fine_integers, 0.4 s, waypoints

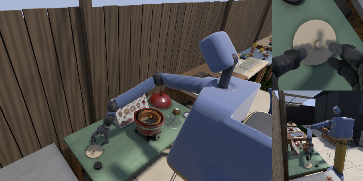R 760 243 108, 18 36 -91, 72 58 38, 38, tips 0 -31 177, 15 29 178, -15 29 178. Base. Camera -162 720 1211, 62 -59 -51, -68 -74 3
76042,24307,10762,12697,27798,6455,3750,0,-3075,17677,1517,2914,17813,-1517,2936,17804,0,0,0

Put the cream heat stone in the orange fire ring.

77909,26963,6028,13423,29338,1158,3506,0,-2803,17630,1517,2668,17811,-1517,2723,17852,0,-13,-12
